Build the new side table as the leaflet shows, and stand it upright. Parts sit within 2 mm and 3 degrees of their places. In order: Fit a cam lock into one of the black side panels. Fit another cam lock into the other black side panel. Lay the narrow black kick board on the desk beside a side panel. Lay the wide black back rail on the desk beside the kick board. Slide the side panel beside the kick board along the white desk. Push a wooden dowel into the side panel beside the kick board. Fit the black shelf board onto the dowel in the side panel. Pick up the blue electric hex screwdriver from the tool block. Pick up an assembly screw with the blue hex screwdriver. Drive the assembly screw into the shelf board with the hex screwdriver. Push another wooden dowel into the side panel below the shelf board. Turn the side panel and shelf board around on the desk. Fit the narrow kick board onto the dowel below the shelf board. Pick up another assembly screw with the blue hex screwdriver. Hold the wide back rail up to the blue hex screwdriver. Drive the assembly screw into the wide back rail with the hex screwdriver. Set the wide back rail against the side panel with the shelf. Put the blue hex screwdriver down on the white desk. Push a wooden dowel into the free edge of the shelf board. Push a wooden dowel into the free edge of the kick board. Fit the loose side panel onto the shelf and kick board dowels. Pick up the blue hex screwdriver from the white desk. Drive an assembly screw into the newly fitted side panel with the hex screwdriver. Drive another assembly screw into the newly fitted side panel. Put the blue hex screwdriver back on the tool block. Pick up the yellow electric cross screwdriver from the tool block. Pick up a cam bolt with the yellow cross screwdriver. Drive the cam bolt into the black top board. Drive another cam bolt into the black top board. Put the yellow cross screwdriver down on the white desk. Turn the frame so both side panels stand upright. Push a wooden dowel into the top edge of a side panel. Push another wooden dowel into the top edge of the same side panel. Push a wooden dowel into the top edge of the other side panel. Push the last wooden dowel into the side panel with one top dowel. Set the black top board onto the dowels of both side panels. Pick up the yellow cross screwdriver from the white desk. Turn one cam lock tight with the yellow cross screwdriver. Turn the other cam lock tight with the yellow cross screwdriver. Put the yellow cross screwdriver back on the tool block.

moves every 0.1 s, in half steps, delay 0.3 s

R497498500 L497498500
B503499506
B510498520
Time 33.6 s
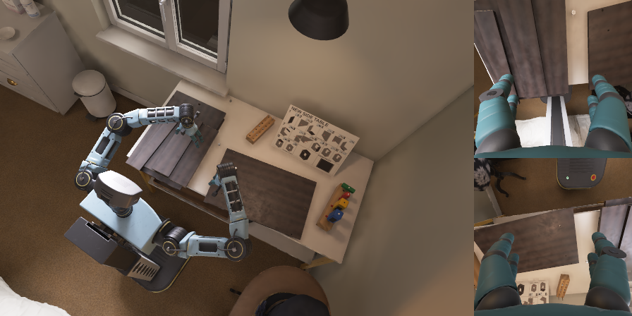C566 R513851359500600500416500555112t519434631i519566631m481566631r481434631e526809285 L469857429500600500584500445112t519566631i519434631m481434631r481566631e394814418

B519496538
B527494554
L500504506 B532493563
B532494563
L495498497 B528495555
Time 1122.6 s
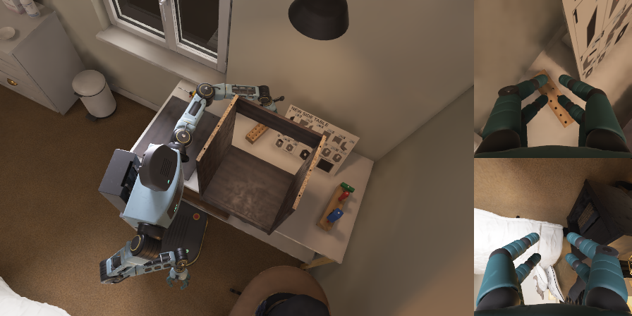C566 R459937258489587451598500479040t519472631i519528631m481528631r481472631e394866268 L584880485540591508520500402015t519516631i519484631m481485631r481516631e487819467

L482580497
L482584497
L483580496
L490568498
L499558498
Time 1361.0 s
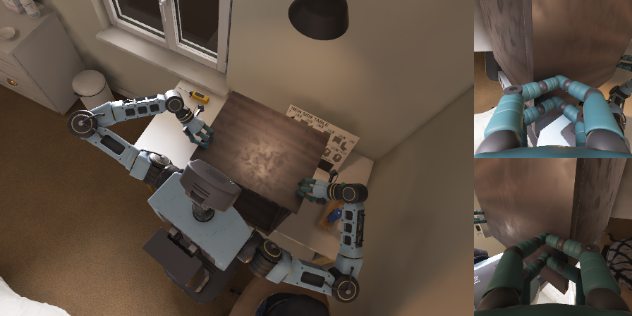C566 R585781337443577530569564466000t518488632i519498622m481498621r481489632e610771253 L494781383555576466572436472000t519509628i519502619m481497620r481504628e394739376

R507528512t500509497i500505505 L515522503493502501500t500470482i500521488m500525485r500465470
Rt500510497i500505505m500507507r500515495 Lt500472485i500517491m500521489r500468475
Rt500511497i500504505 Lt500475487i500514494m500517492r500471479
Lt500477489i500510496m500512495r500474483
Ri500504504m500506505r500516494 Lt500481492i500505499m500508498r500478487
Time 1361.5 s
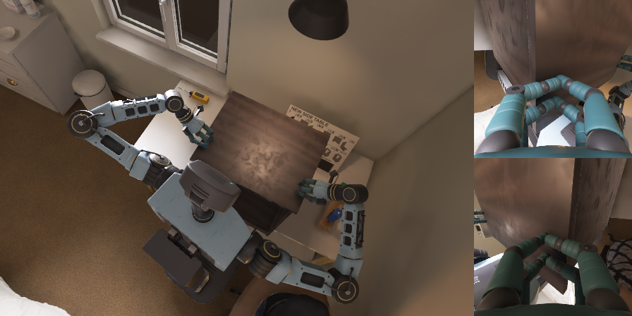C566 R586782336443576530568565466000t518488632i519496623m481496621r481488633e610771253 L493781383555576465572436473000t519511629i519504619m481498621r481505629e394739376

Rt500512496 Lt500484494i500501502m500503501r500484491
Ri500503503m500506505 Lt500488497i500495505m500497504r500489495
Rt500512495 Lt500491498i500492507m500493505r500493497
Rt500513495r500517493
Lm500494505
Rm500506505
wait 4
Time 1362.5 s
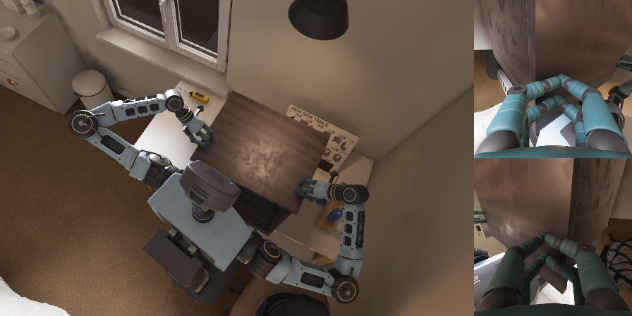C566 R586782336443576530568565466000t518488633i519495625m481495623r481487633e610771252 L493781383554576465572436473000t519512632i519504623m481499624r481508631e394739376

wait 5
R503510513 L517506501
R507492512 L514490504
R519478505 L502476512
R538468492i500501502 L482466523t500491497i500495504m500496503r500491496
R555462472i500498501m500500501r500515494 L452460533t500491496i500498502m500501500r500491496
R563462457t500512495i500497500m500495498r500515493 L430462535t500490496i500500502m500505498r500491496
R546472461t500513494i500496499m500492496r500515493 L438474523t500489495i500501501m500507497r500491496
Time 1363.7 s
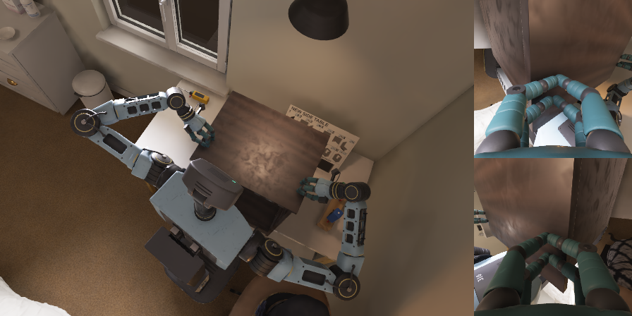C566 R588780338442576529568565466000t518490633i519499626m481502628r481491633e610772254 L494779385554576463572436474000t519509632i519500625m481492628r481505630e394740377

Ri500495498m500490495r500515492 Lt500488495i500503500m500508496r500490495
R510498494t500514494i500494498m500489495r500516492 Lt500487494i500504499m500510495r500489494
Rt500515493i500493497m500488494r500518491 Lr500488494
Rt500511495i500498500m500494497r500512494 Lt500495497i500494503m500499500r500498499
Rt500507497i500504502m500499500r500506497 Lt500496498i500493504r500499500
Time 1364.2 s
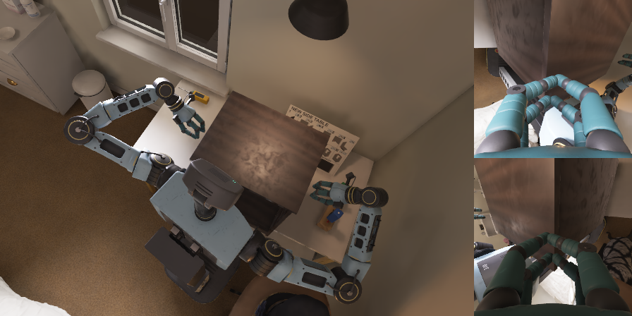C566 R597774331441575530567566466000t518490633i519498627m481505629r481494632e610769252 L485773390554575463572435474000t519509632i519500626m481491629r481503629e391737369

Rt500506497m500500499 L496500495i500493503m500499500
R496498495i500504502m500499499r500505497 L495498494t500496498
R511506504503500497500t500501499i500508503m500503500r500500499 L483502499501506502500t500502500i500491503m500497501r500504501
R530518517506502492500t500488500i500521504m500514502r500486501 L466510503507512505500t500518502i500479504m500485503r500520503
R555534532511502485500t500477499i500532503m500524501r500474500 L442520509511522509500t500531501i500469503m500474502r500533502
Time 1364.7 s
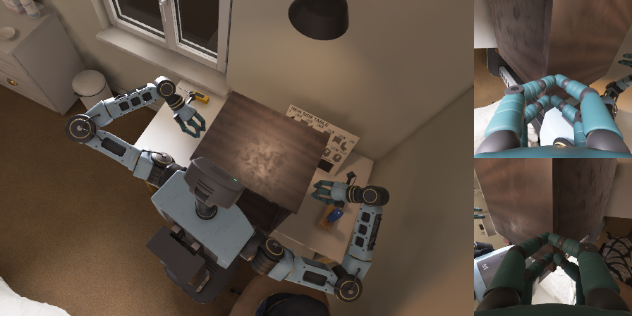C566 R598774332441575529567566466000t518490633i519500627m481507630r481495631e610769252 L485773391554575462572435474000t519508632i519496627m481489629r481503630e392737369

R576548541515502480500t500477499i500528501m500523500r500474500 L423530515514530514500t500529499i500471501m500474500r500532500
R590560542515502474500i500517500 L413538521516536516500t500517498m500483499
R597570541514502470500i500507500m500507500 L408546527518540519500i500491499
R602578537510500465500 L410556539518540519500
R602584535506498464500t500501500 L415562548520542520500i500499500
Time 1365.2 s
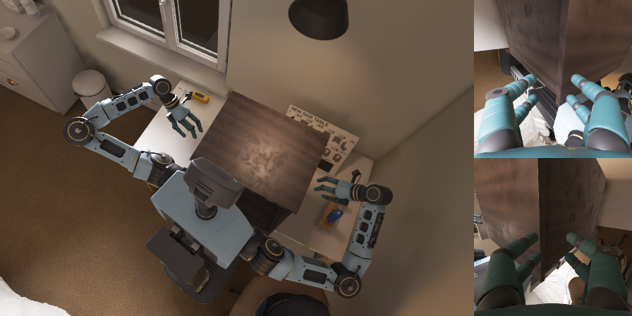C566 R607779338447577534572563470046t518468632i519530631m481530631r481471632e610771255 L476776392546580461571441462057t519538632i519465631m481465631r481534632e391737366

R600590529502496465500t500501500 L424570559521542519500t500499500i500501500
R596596521498494463500m500499500 L432574568522542520500
R593602511493492464500t500501500i500499501r500501500 L439582577522542520500r500499500
R589606504489490462500 L446586585522542520500
R584610495485486463500i500499500 L454590591521542519500
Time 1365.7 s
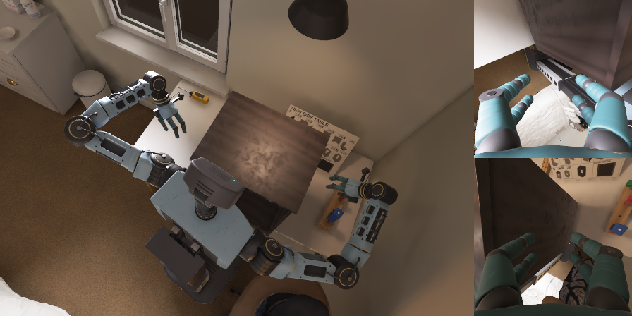C566 R628796345464585538584547474052t518466631i519534631m481534631r481466631e611775262 L458788402525589462563455436065t519541631i519459631m481460631r481541631e391737367

R578612487480482464500 L463594596521540519500
R571612479476480465500 L470596598520538517500
R563610473473476468500 L477596600520536517500
R555604467470474470500 L484596602518534516500
R546596464470474473500 L490594603518532516500
